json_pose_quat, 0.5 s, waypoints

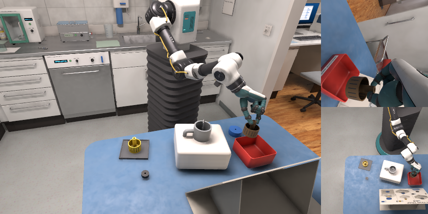R 677 -166 177, 56 -25 -79, 40 92 0, 3, tips 15 35 124, 16 60 125, 7 45 63, -10 43 56, -22 42 51. Base. Camera 969 -798 623, -69 47 -55, 55 83 2
{"arm": {"position": [0.677, -0.166, 0.177], "rotation": [0.315, 0.190, 0.927, -0.067], "gripper": 0.003, "thumb": [0.015, 0.035, 0.124], "index": [0.016, 0.060, 0.125], "middle": [0.007, 0.045, 0.063], "ring": [-0.010, 0.043, 0.056], "little": [-0.022, 0.042, 0.051]}, "base": [0.000, 0.000, 0.000]}

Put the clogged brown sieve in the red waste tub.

{"arm": {"position": [0.688, -0.143, 0.136], "rotation": [0.320, 0.173, 0.930, -0.060], "gripper": 0.000, "thumb": [0.017, 0.048, 0.120], "index": [0.017, 0.048, 0.121], "little": [-0.021, 0.042, 0.051]}}
